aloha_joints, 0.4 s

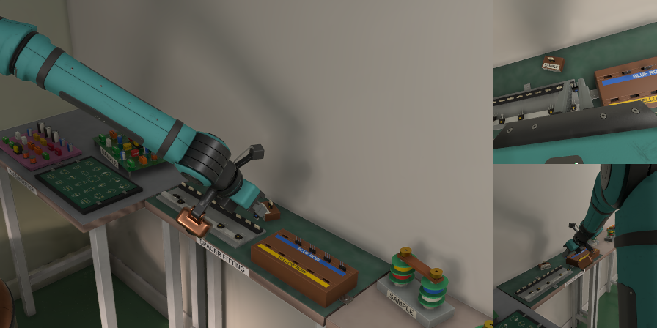R joints 2 20 101 49 42 99, 895 82 83, 43 49 -76, 73 -68 -2, 14. Base. Camera 959 -1019 764, -7 88 -46, 100 8 1
[0.036, 0.340, 1.767, 0.849, 0.730, 1.723, 0.12, 0.000, 0.000, 0.000]

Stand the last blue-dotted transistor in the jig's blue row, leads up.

[0.133, 0.435, 1.769, 1.444, 0.821, 1.150, 0.09, 0.000, 0.000, 0.000]
